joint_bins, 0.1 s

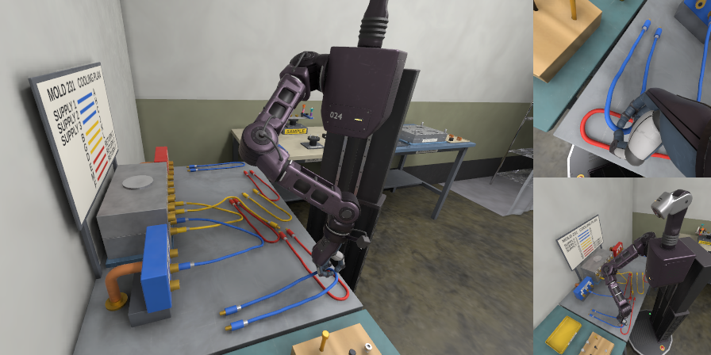R joints 61 1 -120 96 -130 74 -22, 291 97 51, -31 36 -88, 62 -62 -47, 1, tips 14 26 91, 16 42 92, 6 38 53, -9 36 47, -18 35 43. Torso joints 842. Base. Camera 821 202 572, -76 -48 -44, -57 82 7

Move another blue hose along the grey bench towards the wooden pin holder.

118 126 131 121 120 134 125 0 128 128 128 128 128 128 128 128 128 128 128 128 128 128 128 128 128 128 128
